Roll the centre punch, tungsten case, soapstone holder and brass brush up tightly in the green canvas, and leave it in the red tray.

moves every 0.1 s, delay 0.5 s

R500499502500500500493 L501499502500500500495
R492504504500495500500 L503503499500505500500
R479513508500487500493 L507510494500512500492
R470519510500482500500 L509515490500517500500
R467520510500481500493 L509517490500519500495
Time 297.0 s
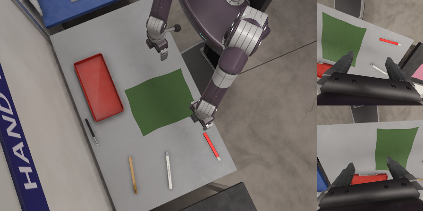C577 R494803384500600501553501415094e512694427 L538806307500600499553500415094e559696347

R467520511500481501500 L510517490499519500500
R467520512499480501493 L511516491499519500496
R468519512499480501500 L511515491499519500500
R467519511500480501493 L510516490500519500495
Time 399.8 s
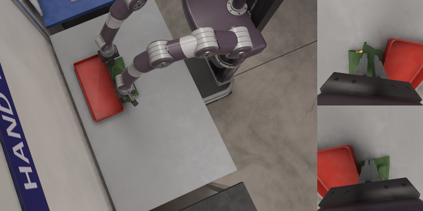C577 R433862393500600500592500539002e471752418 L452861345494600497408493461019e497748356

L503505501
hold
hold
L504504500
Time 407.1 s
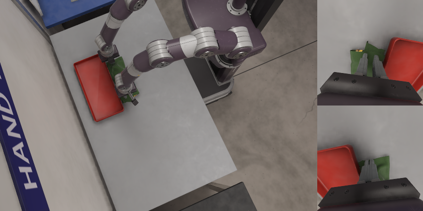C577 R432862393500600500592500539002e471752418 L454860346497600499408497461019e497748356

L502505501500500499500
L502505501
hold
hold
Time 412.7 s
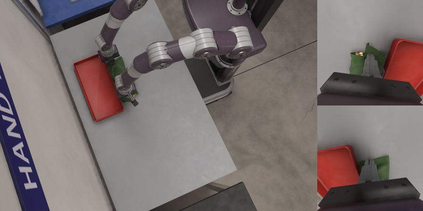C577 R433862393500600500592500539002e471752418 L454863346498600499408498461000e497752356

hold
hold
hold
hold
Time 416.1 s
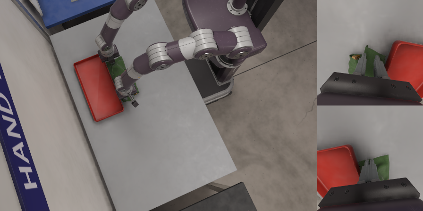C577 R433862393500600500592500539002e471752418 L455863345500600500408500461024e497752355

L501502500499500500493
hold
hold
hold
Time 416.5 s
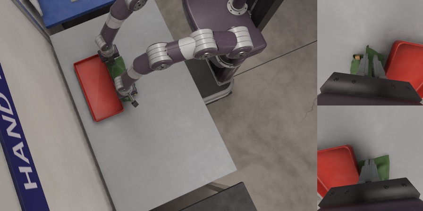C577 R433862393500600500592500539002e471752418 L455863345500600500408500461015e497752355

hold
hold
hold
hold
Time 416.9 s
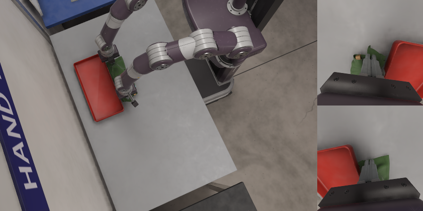C577 R433862393500600500592500539002e471752418 L455863345500600500408500461005e497752355

hold
hold
hold
hold
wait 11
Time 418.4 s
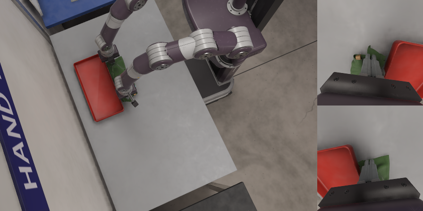C577 R433862393500600500592500539002e471752418 L455863345500600500408500461005e497752355

hold
hold
hold
hold
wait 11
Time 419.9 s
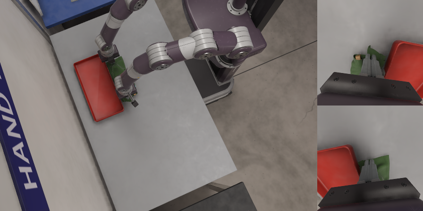C577 R433862393500600500592500539002e471752418 L455863345500600500408500461005e497752355

hold
hold
hold
hold
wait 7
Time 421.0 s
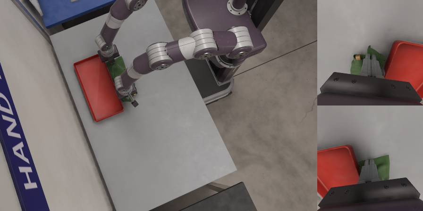C577 R433862393500600500592500539002e471752418 L455863345500600500408500461005e497752355

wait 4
R501495500 L501499500
R502491501 L502494500
R504488501 L502490501500500500495
R505488502 L503487501
R504492502 L504486502
L504487502
R500499500 L503493501
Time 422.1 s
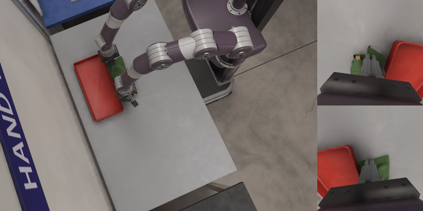C577 R433862393500600500592500539002e471751418 L455863345500600500408500461005e497752356

hold
hold
hold
hold
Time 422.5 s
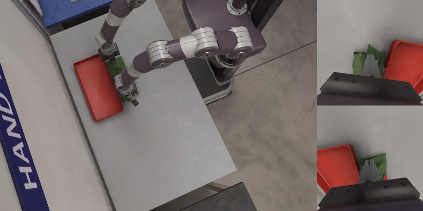C577 R434858393500600500592500539002e471747418 L455860346500600500408500461000e498747356

L503497495500500500512
L505495489500500500524
L506495486
L506495487500500501500
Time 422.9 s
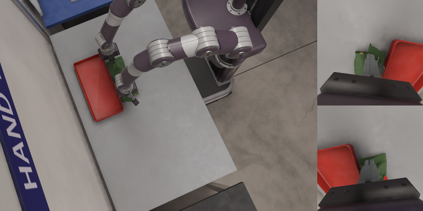C577 R434858393500600500592500539002e471747418 L456857346500600500408500461000e498746356

L505497492
hold
L501499500
hold
hold
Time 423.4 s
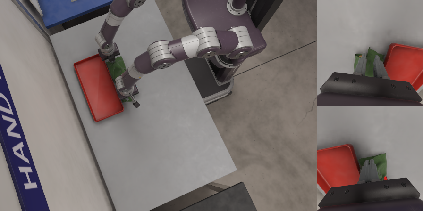C577 R434858393500600500592500539002e471747418 L457856342500600500408500461024e499744353

L501505500500500499500
L502510500501500498500
L502513500
L501512500
L502510500
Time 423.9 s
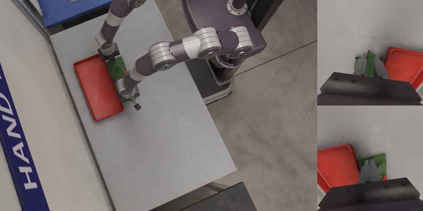C577 R434858393500600500592500539002e471747418 L458856340500600500408500461024e500743352

L502507500
L501504500
L501503501
L501502501
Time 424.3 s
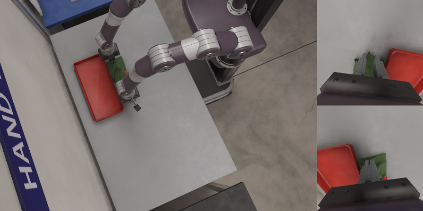C577 R434858393500600500592500539002e471747418 L458859340502600501408502461024e499747351

L501502501
L501502500
L501502501
hold
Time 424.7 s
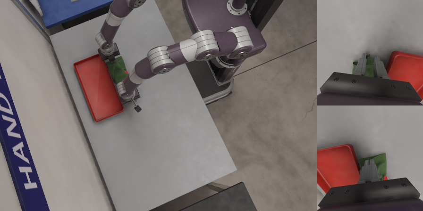C577 R434858393500600500592500539002e471747418 L459863340502600501408502461024e498750351

hold
hold
L501502500500500500476
hold
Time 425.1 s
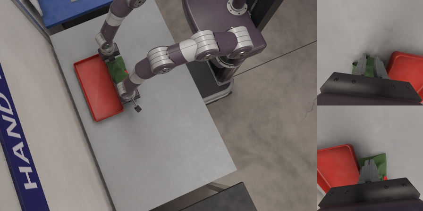C577 R434858393500600500592500539002e471747418 L459864340501600501408501461024e498751351

L502502501
hold
hold
hold
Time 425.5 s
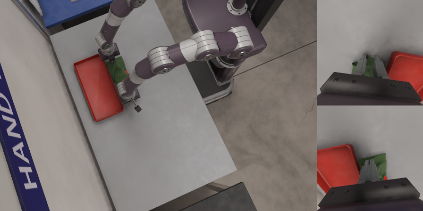C577 R434858393500600500592500539002e471747418 L459864340501600501408501461024e498751351

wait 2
R502497501 L502497500
R502496501 L502493499499500500500
R503495501 L499491494499500501500
R503495502 L496492489
R503496502 L494492486
R503496501 L495491487
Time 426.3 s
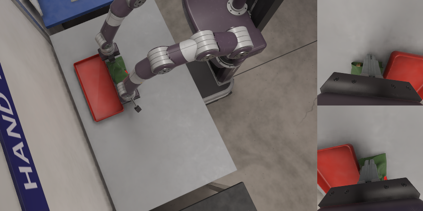C577 R434858393500600500592500539002e471747418 L458864340500600501408501461002e498751351

R503496501 L495486489
R504495502 L495482491
R504496502 L496479494
R504496502 L498478496
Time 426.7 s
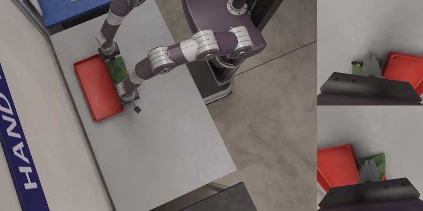C577 R434856394500600500592500539002e472745419 L458861337500600500408500461002e499749350

R503495502 L499477499
R503495502 L500476501
R503496502 L501475504
R503496501 L502477504
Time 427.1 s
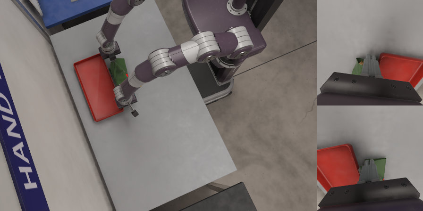C577 R435855394500600500592500539002e472743419 L455857333500600500408500461002e499747348

R503495501 L502485503
R503495502
hold
hold
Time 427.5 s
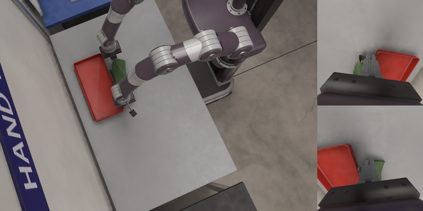C577 R436853395500600500592500539002e473741419 L454847331500600500408500461002e501741348

hold
L501498501
hold
hold
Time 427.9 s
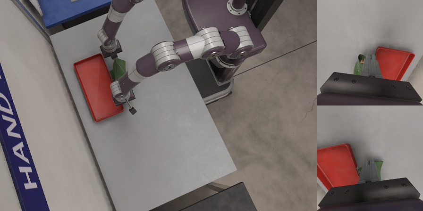C577 R437852395500600500592500539002e473740419 L455841332500600500408500461002e502736349

hold
hold
hold
hold
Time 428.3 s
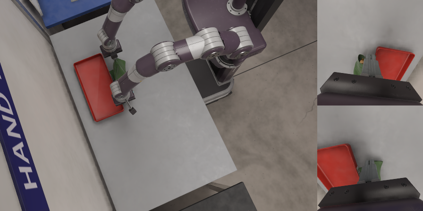C577 R437852395500600500592500539002e473739419 L455841332500600500408500461002e502736349

hold
R503500501 L504505502
R505502502 L507512504
R505503502 L508516506
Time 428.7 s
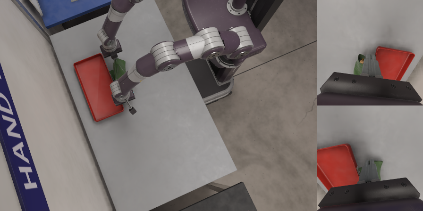C577 R437852395500600500592500539002e473740419 L455841332500600500408500461002e502736349

R505502502 L508516506
R506502502 L508515506
R506502502 L509514506
R505503501 L509513506
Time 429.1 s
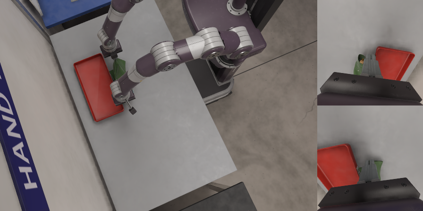C577 R438852395500600500592500539002e474739419 L455842333500600500408500461002e502736349

R505503501 L508512506
R505503502 L508511506
R505503502 L508511506
R505504501 L508510506
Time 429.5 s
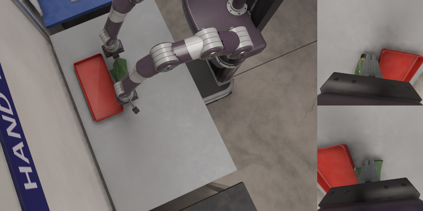C577 R440854396500600500592500539002e474740419 L458849335500600500408500461002e501739350

R505503501 L507510505
R504501501 L506509504
L505508504
L505508504
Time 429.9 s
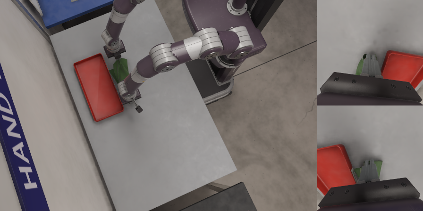C577 R441855396500600500592500539002e474740419 L461855337500600500408500461002e501742350

L505510504500500499522
L505511503
R499500500
hold
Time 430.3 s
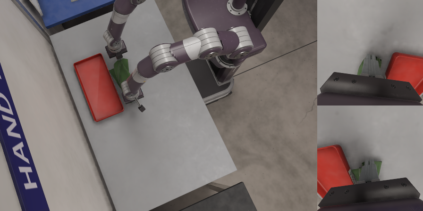C577 R443857396500600500592500539002e474741418 L463859339500600500408500461002e500744351

L504508502500500498497
L506502502
L507495502
L505488501
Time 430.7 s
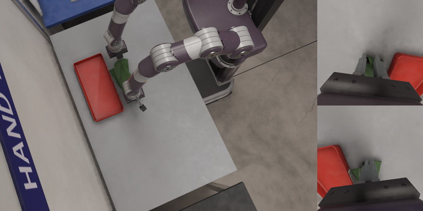C577 R443856396500600500592500539002e474741418 L464860339498600500408498461024e500744351

L501481500
L501477500
L501478500500500500503
L501486500
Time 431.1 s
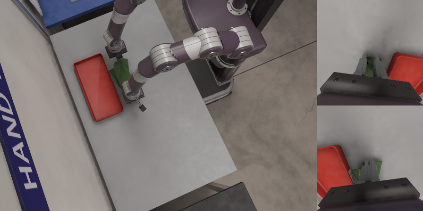C577 R443857396500600500592500539002e474741418 L463860339498600500408498461022e501744351

L501494500
hold
hold
hold
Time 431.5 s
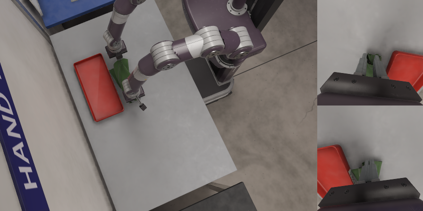C577 R443857396500600500592500539002e474741418 L464855340499600500408499461022e502739351

hold
R506494502 L512497488
R511489502 L523496474
R514487502 L530495466
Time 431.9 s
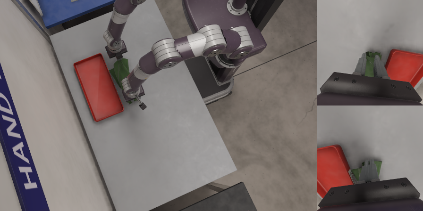C577 R443857396500600500592500539002e474741418 L465850339499600500408499461025e503736351

R515489503 L530495466
R515492504 L529494467
R515495505 L529495467
R517497506 L529495467
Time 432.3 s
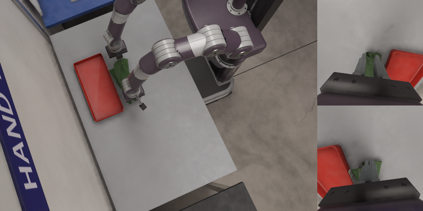C577 R443856396500600500592500539002e475740418 L465850339500600500408500461025e504735350

R516499506 L528495469
R511499504 L519496480
hold
hold
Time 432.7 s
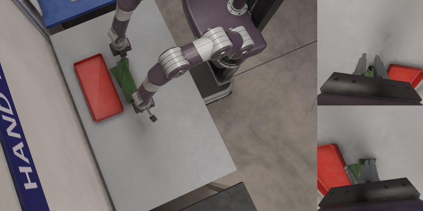C577 R449852397500600500592500539002e478734418 L478848324499600500408499461025e510731340

hold
hold
hold
R508505505
